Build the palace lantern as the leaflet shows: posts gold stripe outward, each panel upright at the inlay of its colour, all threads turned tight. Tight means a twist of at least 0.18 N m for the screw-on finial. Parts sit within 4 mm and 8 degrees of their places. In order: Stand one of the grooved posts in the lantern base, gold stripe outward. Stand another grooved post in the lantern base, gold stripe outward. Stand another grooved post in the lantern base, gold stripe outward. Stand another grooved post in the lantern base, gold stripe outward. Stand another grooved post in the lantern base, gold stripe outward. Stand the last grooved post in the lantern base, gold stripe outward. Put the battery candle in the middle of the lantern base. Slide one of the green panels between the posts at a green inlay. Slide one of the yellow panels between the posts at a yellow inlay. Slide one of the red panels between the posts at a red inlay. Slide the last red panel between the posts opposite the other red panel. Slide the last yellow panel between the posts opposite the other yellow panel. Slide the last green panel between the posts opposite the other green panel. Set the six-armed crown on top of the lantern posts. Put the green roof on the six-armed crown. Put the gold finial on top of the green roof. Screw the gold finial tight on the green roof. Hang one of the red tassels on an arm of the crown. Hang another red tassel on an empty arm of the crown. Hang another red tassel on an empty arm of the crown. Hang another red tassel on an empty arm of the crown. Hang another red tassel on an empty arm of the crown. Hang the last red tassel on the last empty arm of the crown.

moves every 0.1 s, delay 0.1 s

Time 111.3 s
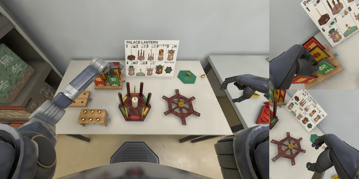C557 R607601309500600500475499597052t515513624i524580625m507580625r490541566l479539559e604607234 L460645375500600500498500400000t515461625i516444626m507457574r490460566l479461560e410604288 E500557

Lt501493497i501506497m500500498r500500499l500500499
L499498499t501492497i501508497m500500497r500500497l501500497
L499488499t501491497m500500497e496493505
L500475499500501500500m500500497r500500497
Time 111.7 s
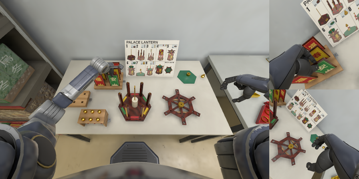C557 R607601309500600500475499597052t515513624i524580625m507580625r490541566l479539559e604607234 L460643375500600500498500400000t515460624i516445626m507457572r490460564l479461557e409603288 E500557

L501465498500504500500m500500497r500500497l500500497
L503458498500507500500m500500497
L509453498501510500500m500500497r500500497e494478515
L516451498501513500500t501492498m500500497r500499497l500499498e498475519
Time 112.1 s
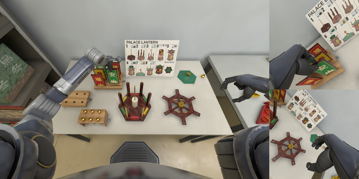C557 R607601309500600500475499597052t515513624i524580625m507580625r490541566l479539559e604607234 L462625375500600501488501401000t515459624i516445626m507457568r490460561l479461555e406595293 E500557

L524455497500514500500e503476520
L532461496500515500500m500499498e509477522
L538467496500515500500m500499498r500499499l500499499e514479522
L543471495500515499500e518481522
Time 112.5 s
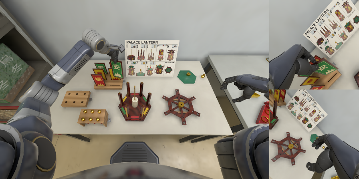C557 R607601309500600500475499597052t515513624i524580625m507580625r490541566l479539559e604607234 L478606373500600501464501407000t515459625i516445626m507455565r490459558l478459553e410585302 E500557

L545473491500515499500
R499499499 L544474486501514499500
L541475479501514499500
L538475473501514500500
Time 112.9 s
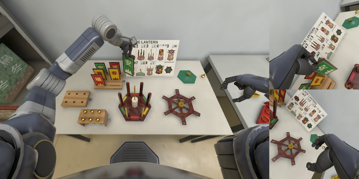C557 R607601308500600500475499597052t515513624i524580625m507580625r490541566l479539559e604607234 L495596367501600502446502416000t515459625i516445626m507455564r490458558l478459552e418579310 E500557

L533475468500513500500e513486510
L529476464500514499500e511487508
L525479461500515499500e511491506
L522483460500516499500e509495504
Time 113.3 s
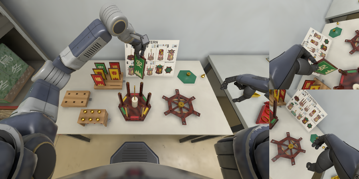C557 R607601309499600500475499597052t515513624i524580625m507580625r490541566l479539559e604607234 L509586352502600502429503429000t515459625i516445626m507455564r490458558l478459552e424574314 E500557

L520495463500516499500e508501502
L517507468500514499500
L510518480500510500500
L504523491500506500500
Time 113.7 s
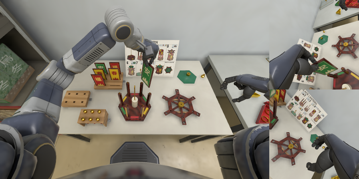C557 R607601309499600500475499597052t515513624i524580625m507580625r490541566l479539559e603607234 L517590339502600502416503446000t515459625i516445626m507455564r490458558l478459552e426577313 E500557

L500521497
L498515499
L498508499
L499502499
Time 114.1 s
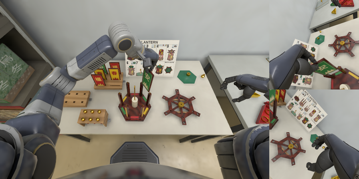C557 R607601309500600500475499597052t515513624i524580625m507580625r490541566l479539559e604607234 L517595338503600502415503447000t515459625i516445626m507455564r490458558l478459552e425582311 E500557

hold
hold
L499500500
L500500500
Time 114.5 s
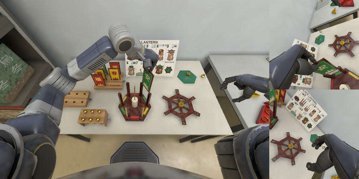C557 R607601309499600500475499597052t515513624i524580625m507580625r490541566l479539559e603607234 L517596339503600502415503447000t515459625i516445626m507455564r490458558l478459552e425582311 E500557

L500501499
L499502499
L499504499
L499505499
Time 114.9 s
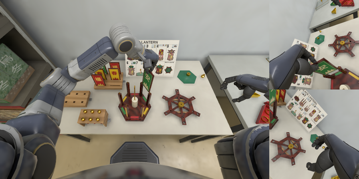C557 R607601309499600500475499597052t515513624i524580625m507580625r490541566l479539559e604607234 L517597339503600502415503447000t515459625i516445626m507455564r490458558l478459552e425582311 E500557

L498503499
hold
hold
hold
L499511498
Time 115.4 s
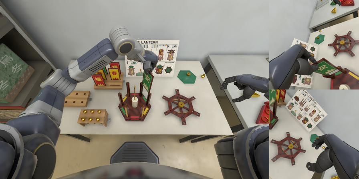C557 R607601309499600500475499597052t515513624i524580625m507580625r490541566l479539559e604607234 L517598339503600502415503447000t515459625i516445626m507455564r490458558l478459552e425583311 E500557

L499524498e495513492
L499531498500501499500e494517489
L498533499e494520487
L498535499501500499500e495521486
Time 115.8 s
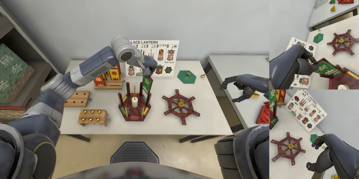C557 R607602309499600500475499597052t515513624i524580625m507580625r490541566l479539559e603607234 L517609339503600501415504448000t515459625i516445626m507455564r490458558l478459552e423590306 E500557

L498536498e496520486
L498536498
L499534499
L499532499
